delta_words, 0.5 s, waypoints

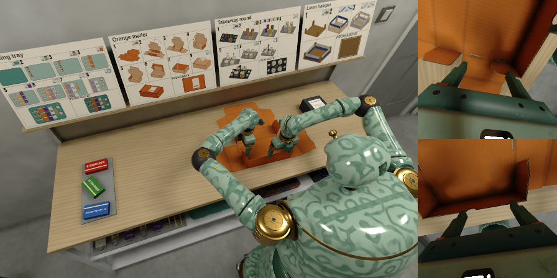R 341 921 627, 0 100 2, 96 0 30, 95. L 168 923 668, 0 100 0, 29 0 -96, 86. Base. Camera 1007, 0 79 61, 100 1 0

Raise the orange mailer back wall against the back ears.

R left 1 down 14 away 3 tipnear 1 close 1 L left 27 up 22 away 75 tipaway 0 B500500500
